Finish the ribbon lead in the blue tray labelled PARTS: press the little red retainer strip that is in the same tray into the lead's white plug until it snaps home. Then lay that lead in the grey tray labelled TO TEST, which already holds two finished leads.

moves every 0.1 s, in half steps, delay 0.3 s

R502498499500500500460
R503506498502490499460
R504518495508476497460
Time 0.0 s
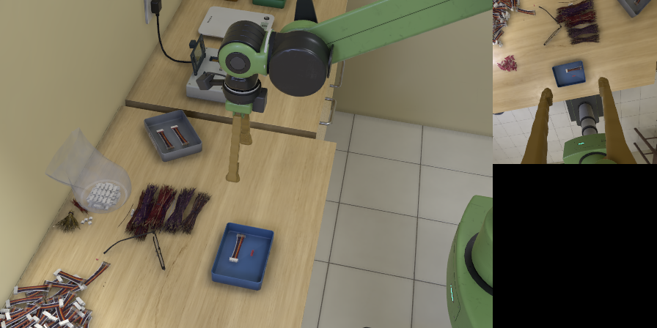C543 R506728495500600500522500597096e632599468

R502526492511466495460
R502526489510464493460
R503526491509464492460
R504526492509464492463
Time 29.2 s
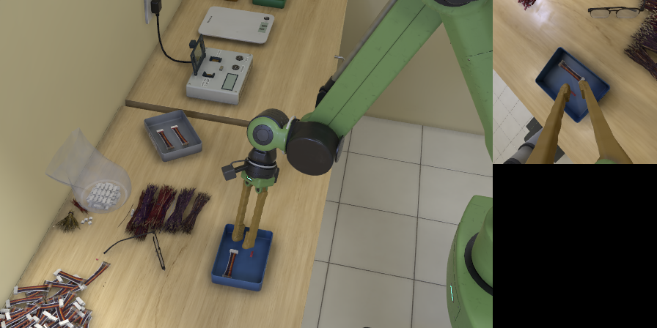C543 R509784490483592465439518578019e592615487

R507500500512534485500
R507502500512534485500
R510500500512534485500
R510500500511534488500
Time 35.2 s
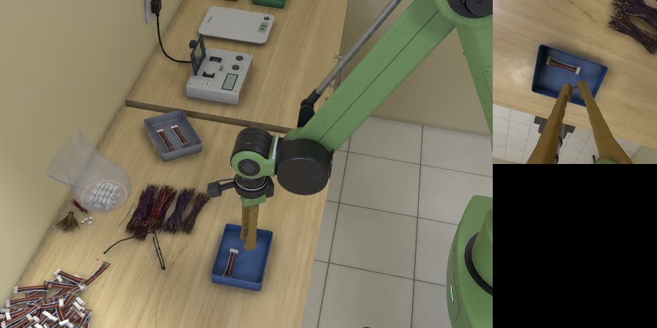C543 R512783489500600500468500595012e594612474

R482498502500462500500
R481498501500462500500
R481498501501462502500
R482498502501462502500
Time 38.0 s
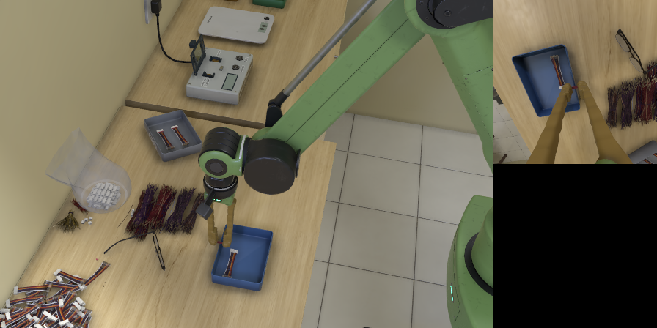C543 R497785491500600500402500522012e585618475

R503500501
hold
R502498499
hold
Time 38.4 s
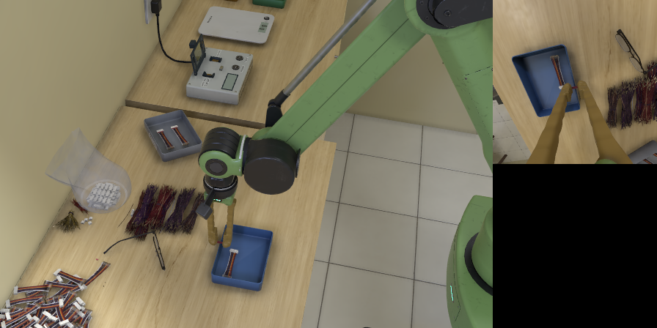C543 R497785491500600500402500522012e585618475

hold
hold
hold
hold
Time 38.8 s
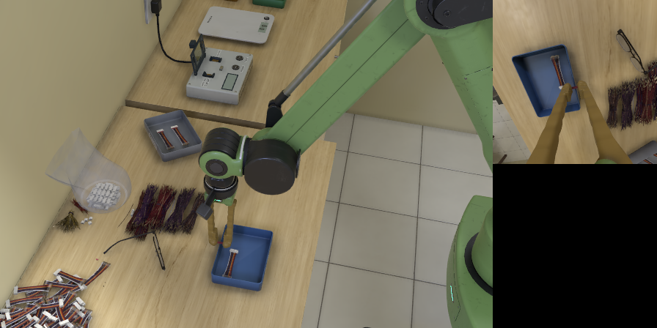C543 R497785491500600500402500522012e585618475

R500498500500500500511
hold
hold
hold
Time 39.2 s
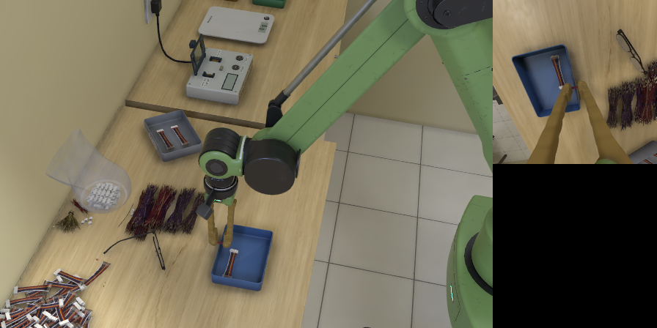C543 R497785491500600500402500522012e585618475

hold
hold
hold
hold
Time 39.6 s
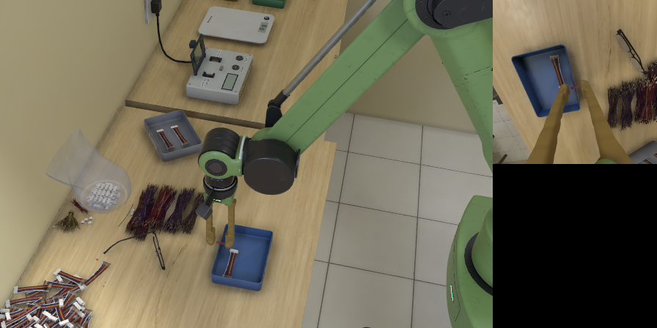C543 R497786491500600500402500522023e585618475

hold
hold
hold
hold
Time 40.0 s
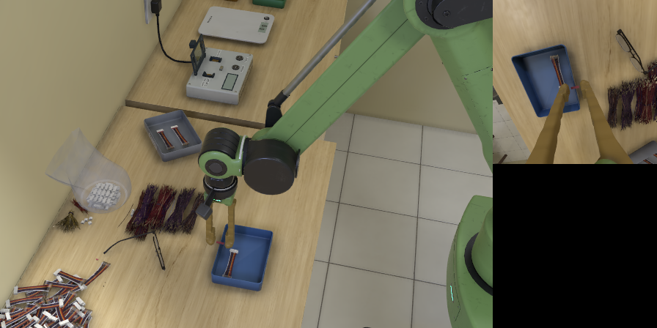C543 R497786491500600500402500522023e585618475

hold
hold
R503496501485500503500
R503496501471500507500
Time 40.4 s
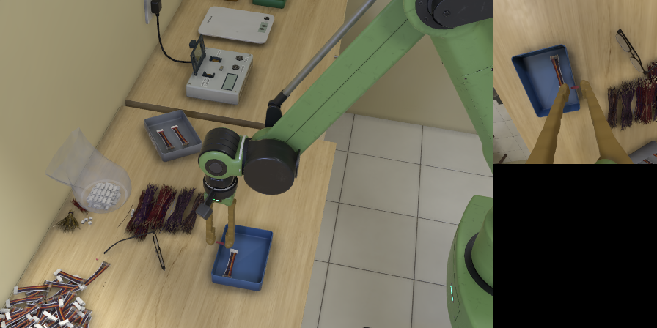C543 R497786491500600500402500522023e585618475

R504498502463500510500
R502500499462500509500
R501500502464500508500
R502500503464500508500
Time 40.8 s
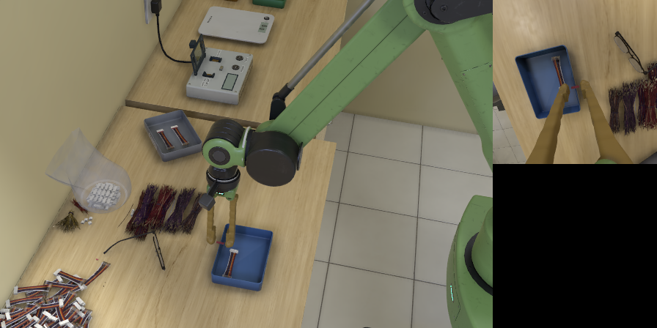C543 R497785491497599486402500522023e585618479

R502500503464500508500
R502502503464500508500
R502502503464500508500
R502500503464500508500
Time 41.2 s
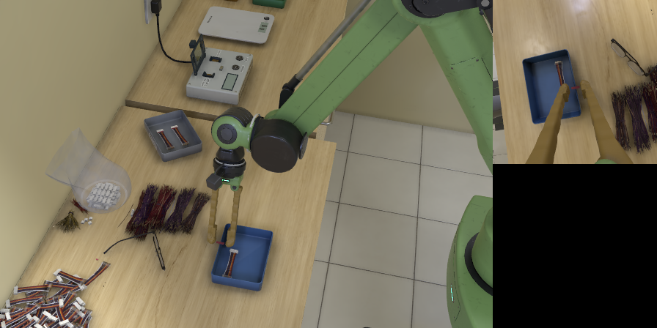C543 R497786492491591460402500522023e583621488

R502502503464500508500
R503500501464498508500
R502500503464498508500
R502500503466500506500
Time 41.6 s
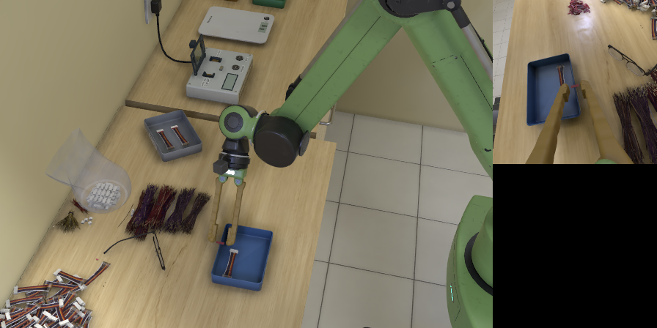C543 R497787492486577438402500522023e578628499

R504500502479500505500
hold
R502498499
R500498500
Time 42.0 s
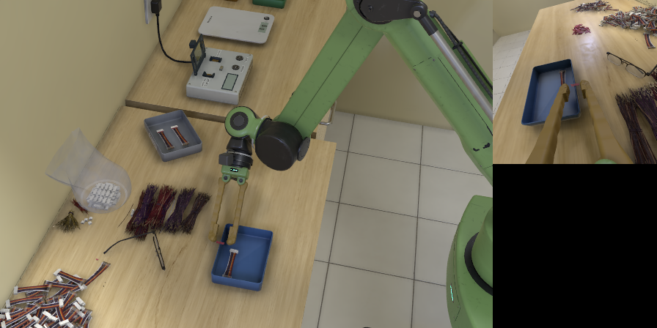C543 R498787493482558421402500522023e572638510

hold
hold
hold
R501500497
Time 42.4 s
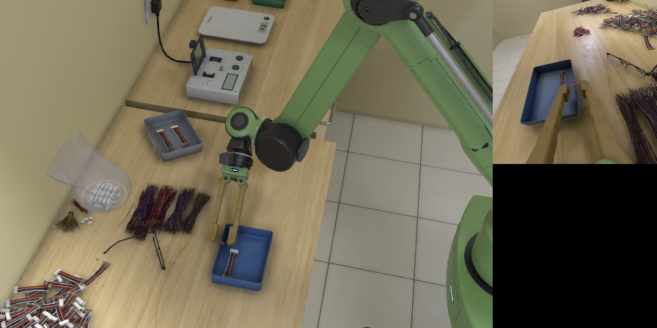C543 R498787493482557420402500522023e571639511

R499502496
R501504494
R501502494
hold
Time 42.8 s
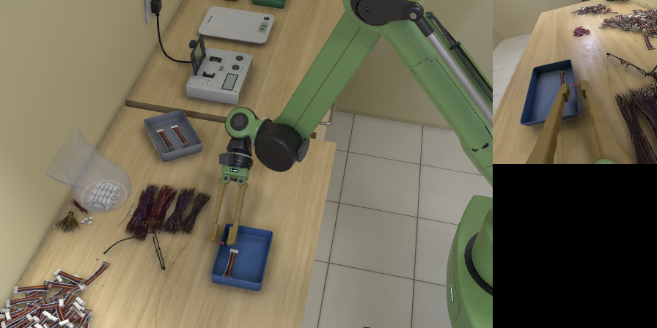C543 R498787493482558420402500522023e571639511

hold
hold
hold
hold
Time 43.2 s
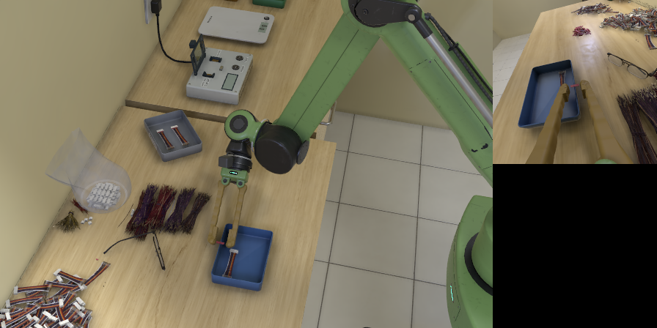C543 R497788492482558420402500522023e571640511

hold
hold
R503498501500500500492
hold
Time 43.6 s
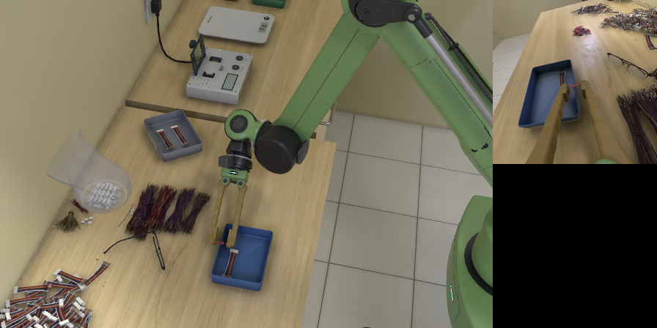C543 R497788492482558420402500522023e571640511

hold
hold
R500498500500500500497
hold
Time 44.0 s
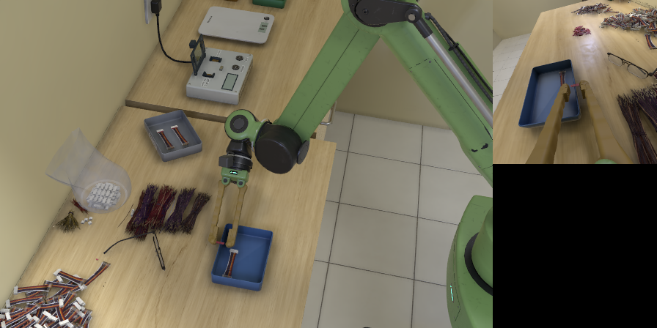C543 R497788492482558420402500522018e571640511

hold
hold
hold
hold
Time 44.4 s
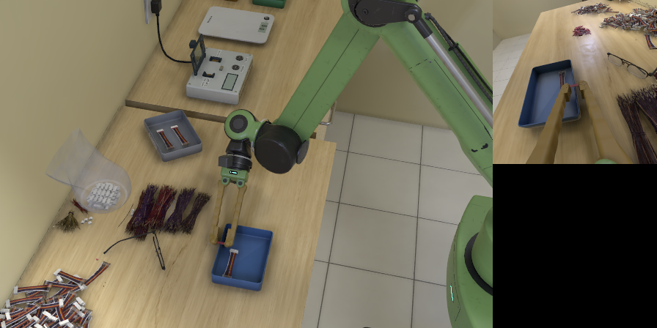C543 R497788492482558420402500522016e571640511

hold
hold
R502482499498510487500
R502468499496518473500
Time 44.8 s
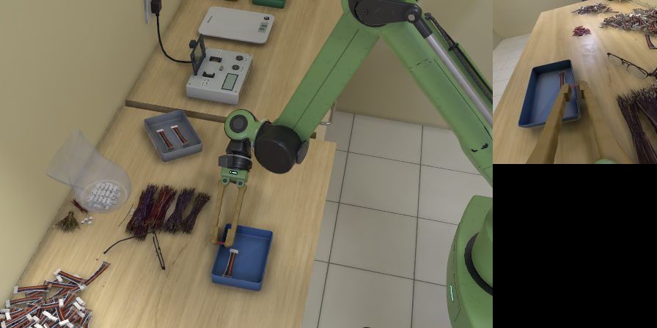C543 R497788492482558420402500522016e571640511

R504470499494522470500
R503482501493522471500
R504490499491522472500
R506492498490522471500
